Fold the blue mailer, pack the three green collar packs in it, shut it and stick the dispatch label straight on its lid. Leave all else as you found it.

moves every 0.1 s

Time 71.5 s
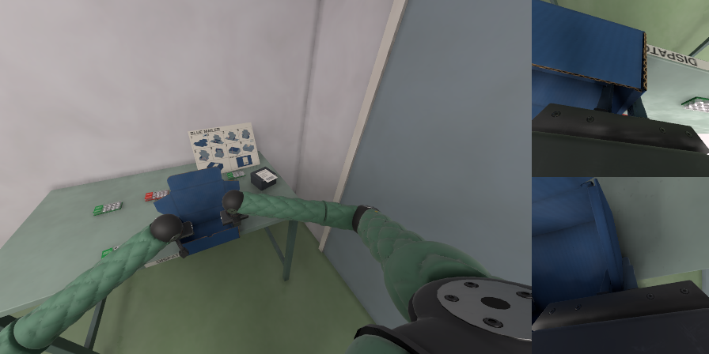C536 R462666385488595528592500539009e593628357 L411659365482585549408503462022e339637246

L497508496
L497505497
L496502497
L496499498
L496497499497500502500
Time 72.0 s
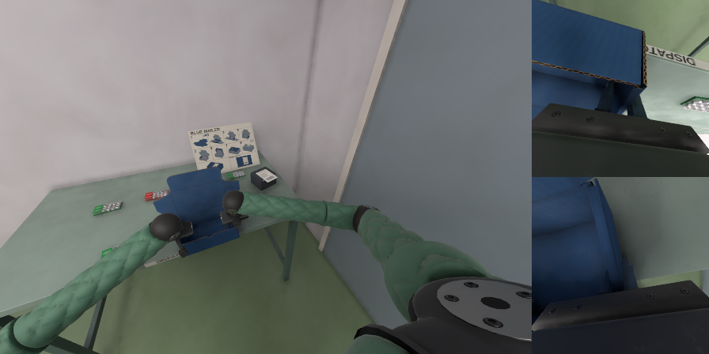C536 R462666385487595530592500539009e594628357 L411659365483586547408502462020e339637246

R503502501 L497497499498500502490
L498498499499500502490
L498498499500500502491
L498498499500499502491
L499499499500499502493
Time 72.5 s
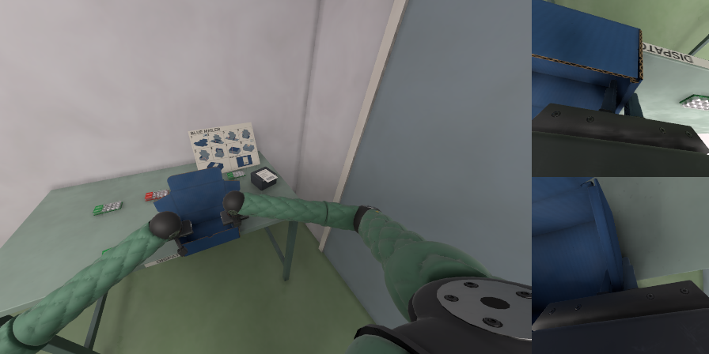C536 R463666385487594531592500539009e594628357 L411658365482587546408501462013e339636247

L500500500500500501494
L500500500500500501494
L501500500500500501495
L501500500500500501495
L501500500500500501495
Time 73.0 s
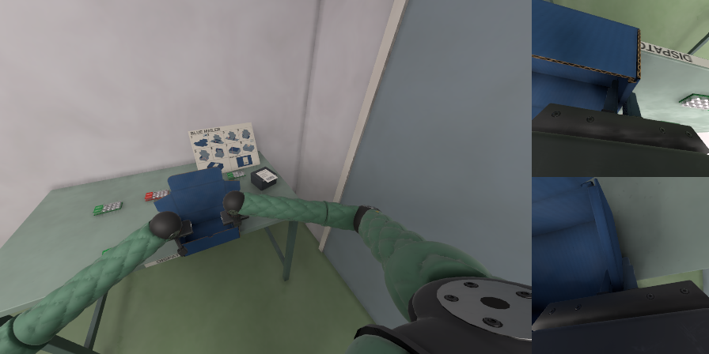C536 R463666385487594530592500539009e594628357 L410658365481587546408501462009e339636247

hold
L501500500500500500508
hold
L501501500
L502507499496500498500
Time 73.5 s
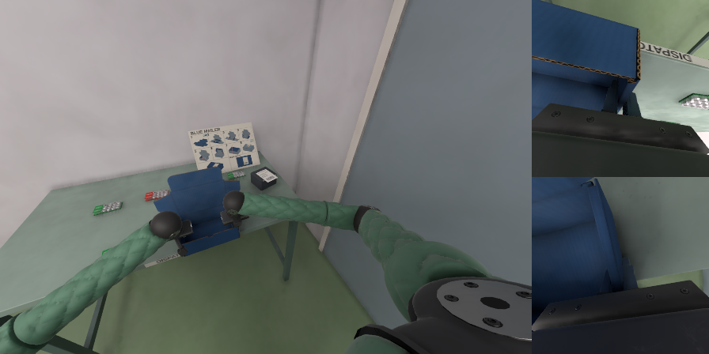C536 R463666385487594530592500539009e594628357 L410658365481587546408500462009e339636247

L502514498492500496500
L503517497489500495500
L502516497489500495500
L502514499494500497500
L501514500
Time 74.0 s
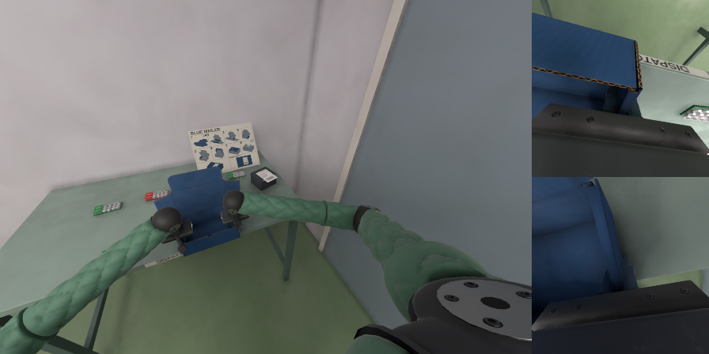C536 R463666385488595529592500539009e594628357 L411664364487594532408500462009e341637250

L501513500
L501514500
L500517500501500500508e506509496
L500519502
L499519503
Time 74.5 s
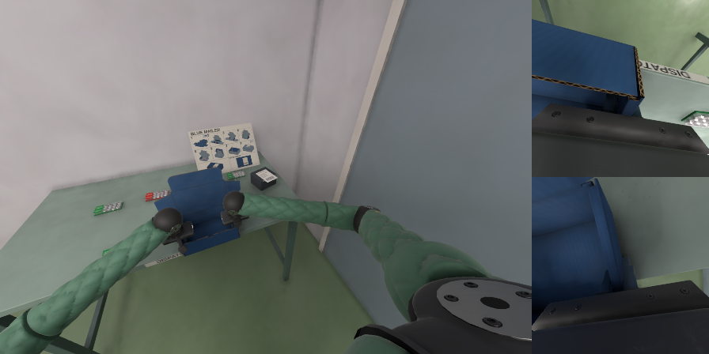C535 R462666386487594531592500539009e594628358 L411667364489595529408501462010e341638250

hold
hold
hold
hold
R499501503 L498512505
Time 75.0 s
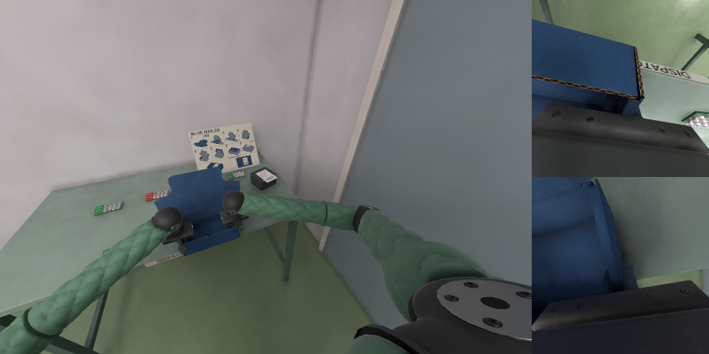C535 R462666386487594530592500539009e593628358 L410667364489595528408501462010e341638251

R497499506 L496506507
R492497508 L490501510
R485497508 L483498511
R476497507 L474498509
R469497506 L467498508
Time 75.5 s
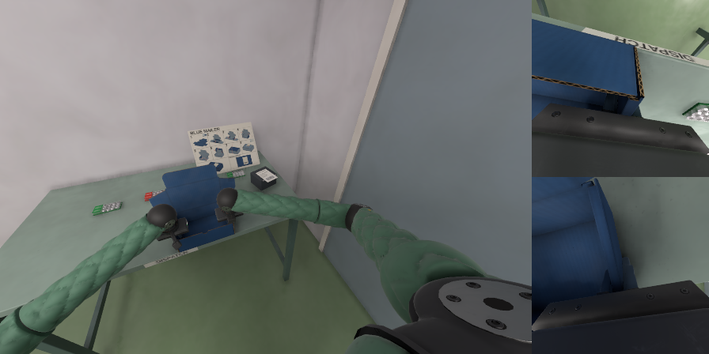C536 R454665389487594531592500539009e587628358 L403666367488595530407500462010e339635249

R464497507 L463499509
R464498508 L462499509
R464498509e460504505 L463499510
R465498509 L464499510
R472499510 L470499511
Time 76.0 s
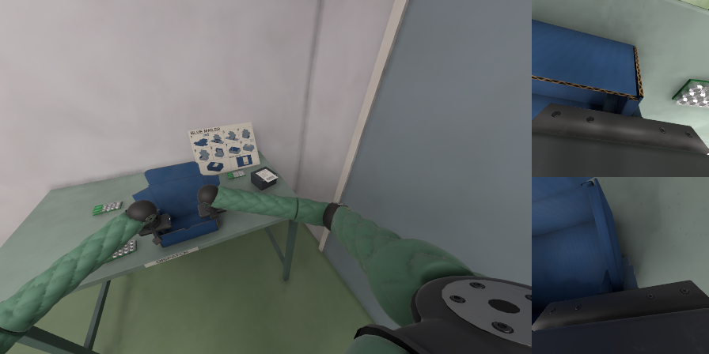C536 R436665394487594531592500539009e569629362 L384666373488595530407501462009e334629244

R479498511500500500527 L478499512502499501526
R490498507 L488499508
R498499502
L501500500
R502495498 L502496499
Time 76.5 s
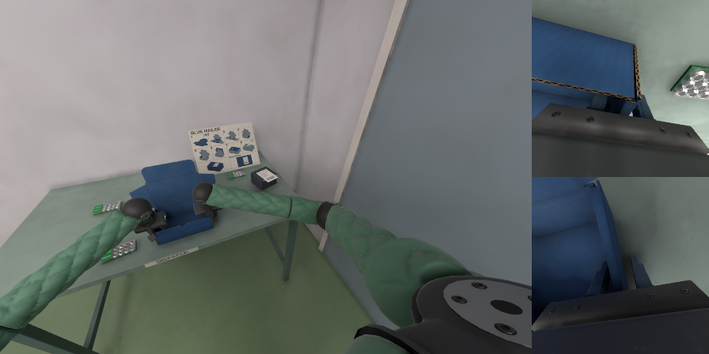C536 R432665397487594531592499539036e563629363 L379665375488594531408501462035e333628244

R504479493 L504481493e501500502
R506463487 L506463488
R507454484 L508453484
R510455487500501500540 L507456484500499500540
R522465497498508500540 L504471487498492499540
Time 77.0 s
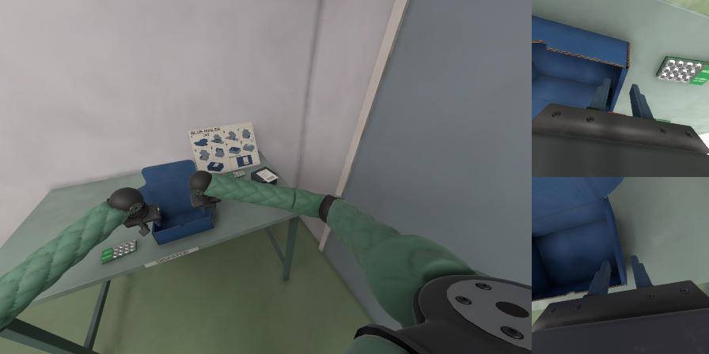C536 R436645391488594532593500537037e564623367 L382646369487594531409501460035e330623244

R534475509497515499540 L501486491497485498540
R539480517496518499531 L501494492497482498540
R538483521496519499500e519483507 L500495491497481498519
R535487526496519500500e519477509 L499494490497481497500
R531491532496519500500e518473510 L499493489497481497500e502499508
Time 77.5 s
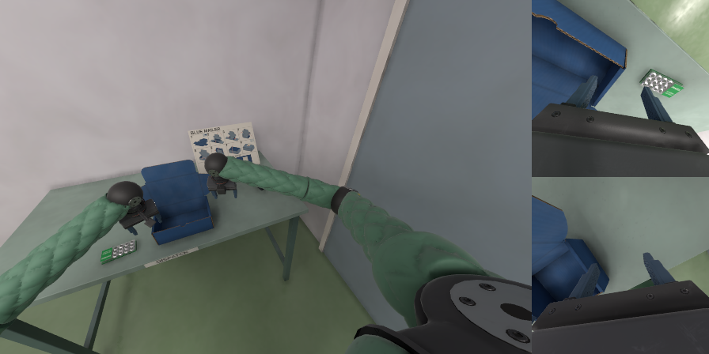C536 R455637402499596527600501503078e575615369 L381643363483596521428502431078e331625246

R528495535495519500500e513479507 L500493489497482498500e494486509
R528496538495519501500 L500493490497482498500e489477509
R527498538496518501500 L500494490497482497500e489474509
R527498539496518500500 L500494490497481497500e489474507
R525497539497519501500 L499496490498481497500e489475505
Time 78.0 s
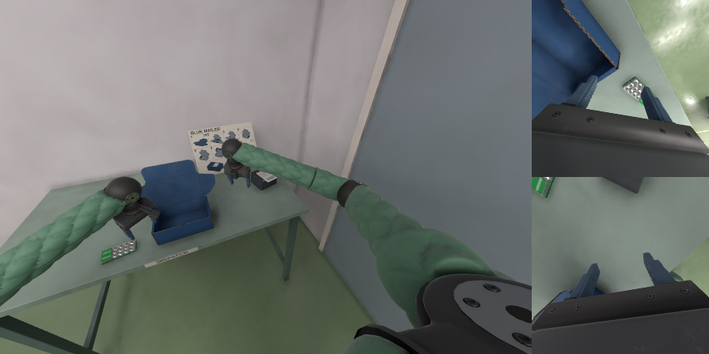C536 R469635423506598517595500468078e582609371 L380641358482598509457501410078e325613248

R524498541497519501500 L498499490499481496500e490477502
R518500541497518502500 L498501490499482496500e495490499
R513500543497519502500 L498502489500482496500
R511502544497519502500 L497504489500482496500
R508502545498518503500 L496504490500482496500
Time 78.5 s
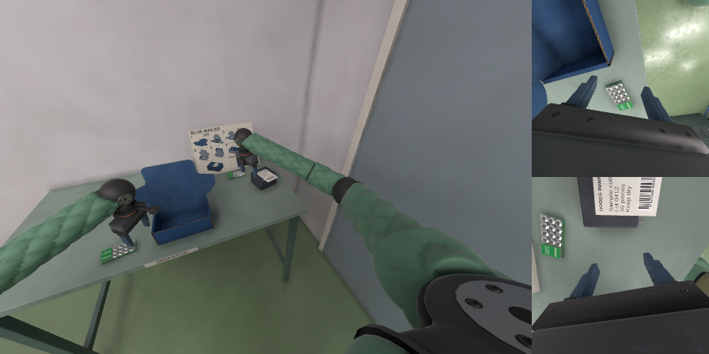C536 R478636447506599508577500436078e578607372 L379643353487599503490502401078e322608244

R507503545498518503500 L497503490500481496500
R508503546498519503500 L498503490500481496500
R507502547499519503500 L498504490500482496500
R507502547499519503500 L498503490501482496500
R507502545498519503500 L498503490501481496500
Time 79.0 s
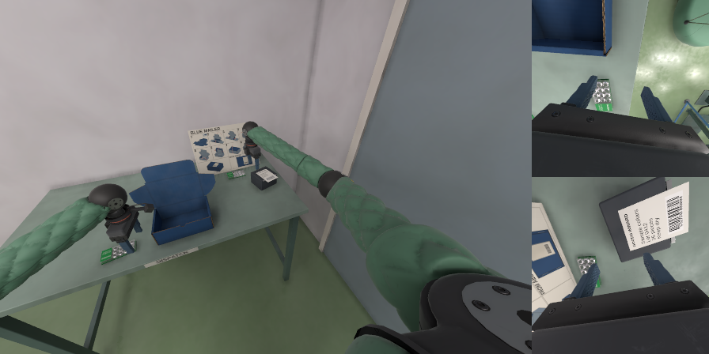C536 R482639473502600501550500413078e565602376 L377645348494600501526502403078e322612238

R507501541498517503500 L497503491500481496500
R504501526500510502500 L497504490500481496500
R502499508 L498503491500483496500
L500501494500490498500
R501497499501500500500
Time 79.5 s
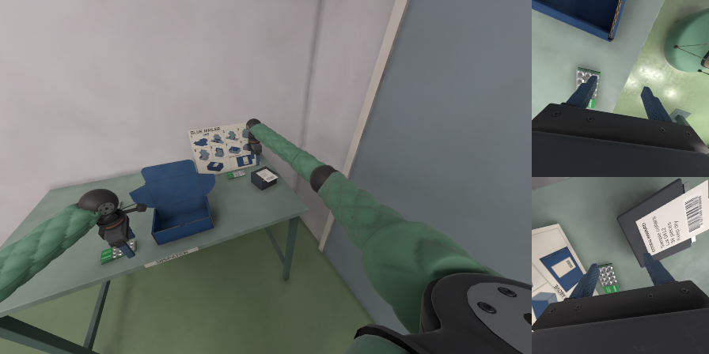C536 R484639482500600500538500408078e557597378 L375647344500600500551500414078e322614232

hold
L501499500500500500500
hold
hold
R502498498
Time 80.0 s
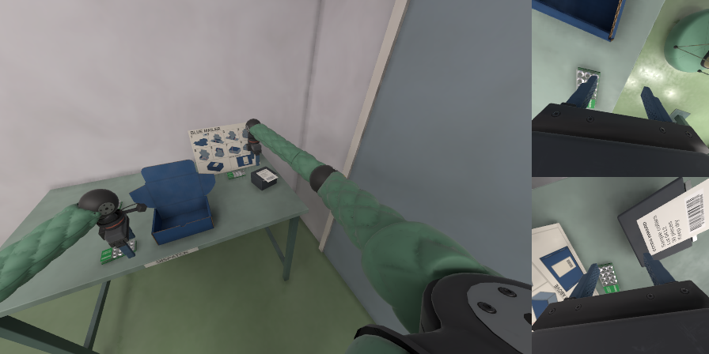C536 R483639482501600500538500408078e556597378 L375647344500600500551500414078e322614232

R503498498
hold
hold
hold
R501499499 B501502500
B506509500
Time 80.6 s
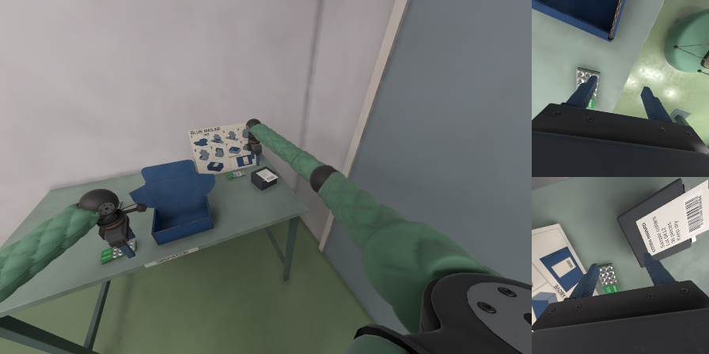C536 R483639482500600500538500408078e556597378 L375647344500600500551500414078e321614232

B512518499
B517526499
B520531499
B521533499
B521533499
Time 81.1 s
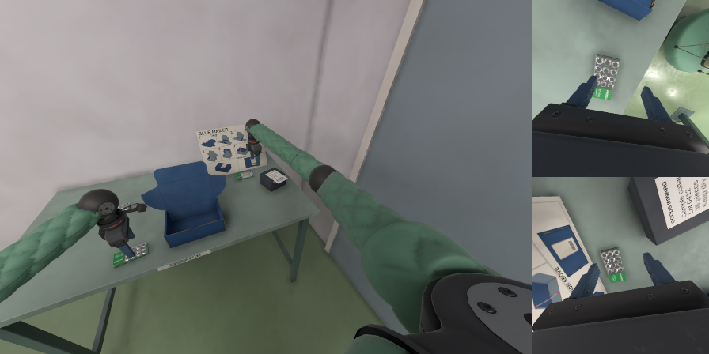C536 R483640482501600500538500408078e556597378 L375648344500600500551500414078e322614232

B519529499
B515522500
B509514500
hold
hold
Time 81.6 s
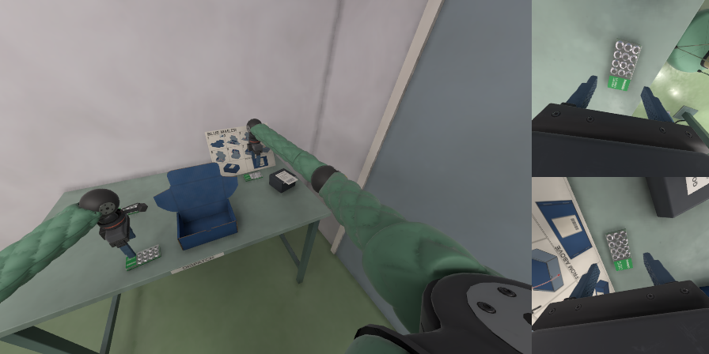C536 R485639482501600500538500408078e559597378 L377647344500600500551500414078e323614232

hold
hold
hold
hold
hold
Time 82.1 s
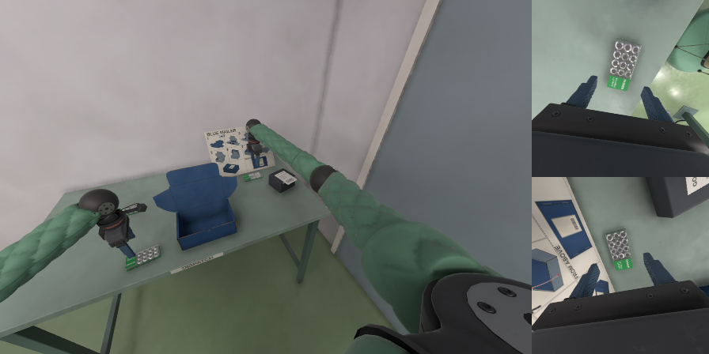C536 R484640482501600500538500408078e557597378 L375647344500600500551500414078e322614232

hold
hold
hold
R496519498500499500496 L506514501500500500496
R490540497 L509530502
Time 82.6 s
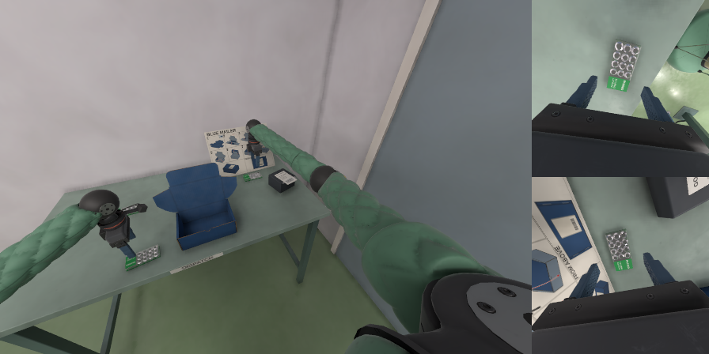C536 R483642482500600500539500408078e555599378 L376650345500600500551500414078e322615232

R489549497500499500500 L508535502
R492545498500499501500 L504532501
R496539498 L503526499
R501528498 L502517499
R502512498 L501508499
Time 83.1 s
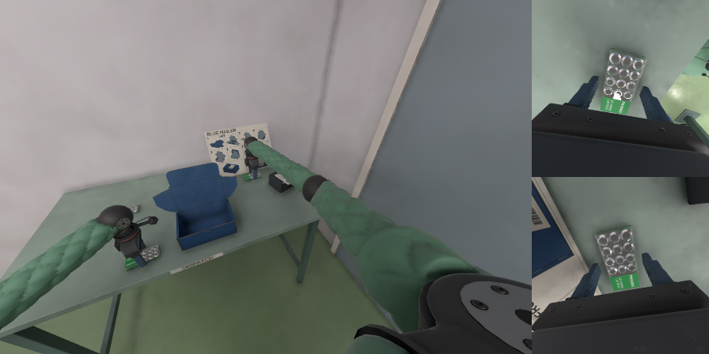C536 R479666481500600500540500408074e550606375 L378666345500600500551499414074e325621230

R502503498
hold
R501499499500500500460 L501498500500500501460
R501499499500500500460 L501498500500500501460
R501498499500500500460 L501498500501500500460
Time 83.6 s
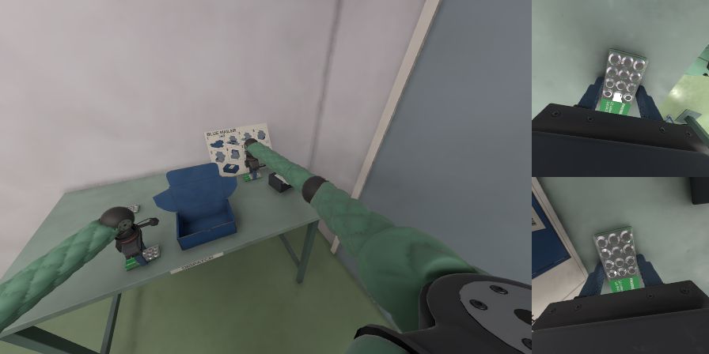C536 R479667482500600500540500408055e549607375 L378667345500600500551500414055e325622231

R501498499500500500490 L501498499501500500490
R501495499500500500490 L501495499500500500490
R501479499500500500490 L501479499500500500490
R501462498500501500500 L501462500500498500500
R502456492501508501500 L502457499500492500500
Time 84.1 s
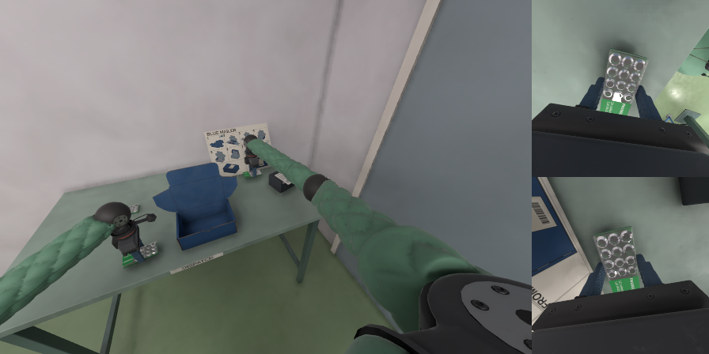C536 R479659481501600500540500408055e551605375 L378659345500600500552500415054e324619231

R503460485500515501500 L503462499500485500500
R504466482499518500500e505495502 L504468501500482500500e496486515
R503467480499519500500 L507472504500481500500e495481519
R506475477500519500500 L513479509500481500500e498483524
R508482472500519500500 L521486513499481500500e505492531
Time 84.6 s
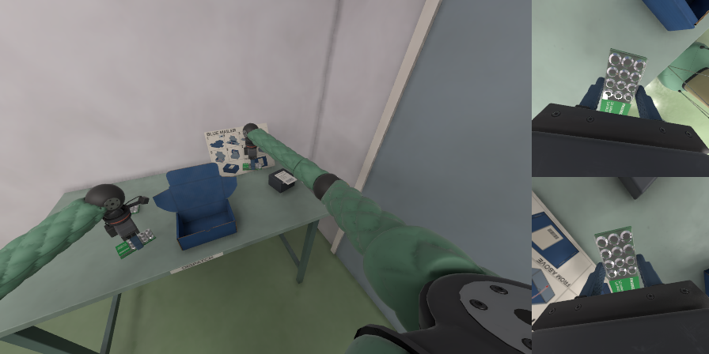C536 R480641472500600501509501400055e562605375 L381643347500600500577500436054e322611238

R512490468499519500500 L525489516500481500500e509498533
R513494465499520501500 L528492517500481500500e509496534
R514497464499519501500e519516490 L528493516500482500500e509493534
R513496463499519500500e524505493 L528493517500482500500e509490534
R513496463499519500500e529495496 L527494517501481500500e512495533
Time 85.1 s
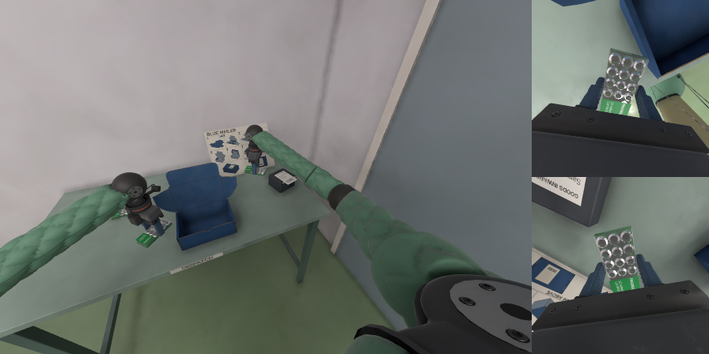C536 R486638453500600501473501404055e577613369 L395640356500600500594500467054e325607254

R513496463500519500500e532490498 L527493518501481500500e516502533
R513496463500519500500e531487498 L527493517500482500500e514496533
R512496463499519501500e528486498 L527494517500482500500e514493533
R510496463499519501500e524490497 L527493517501481500500e517499531
R508497462499519500500e520491497 L527494517500481499500e517497531
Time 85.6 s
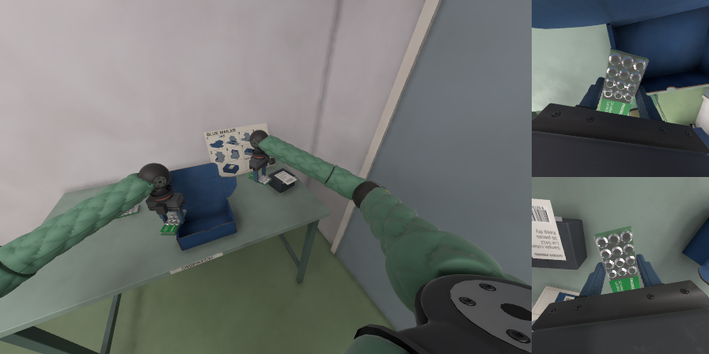C536 R492637433500600501441501420055e597607366 L410637366499600500600501502054e332605270

R504498461499519500500e515497496 L526496517500482499500e515491530
R502498461499519500500e510503494 L525499517501482500500e518496529
R500499460499519500500e510499496 L523505517501481500500e522508526
R500498461500519500500e510495498 L520508516500482500500e522512522
R499498460500519500500e508502496 L512506510500489500500
